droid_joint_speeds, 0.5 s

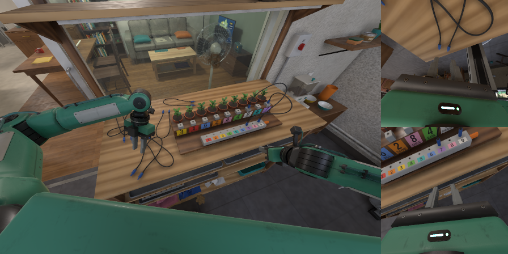R joints 64 80 -88 141 30 -56 67, 473 -298 96, 66 14 -74, 20 -98 0, 31. L joints 70 53 -75 122 101 -113 55, 389 258 134, -42 15 -89, -30 -95 -2, 30. Torso joints 690. Base. Head 6 49. Camera 132 8 598, 65 7 -76, 11 -99 0

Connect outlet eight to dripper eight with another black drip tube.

[0.00, 0.00, 0.00, 0.00, 0.00, 0.00, 0.00, 0.72, 0.21, -0.12, -0.77, -0.18, 0.08, 0.36, -0.13, 0.73, 0.000, 0.000, 0.000, 0.000, 0.00, 0.00]
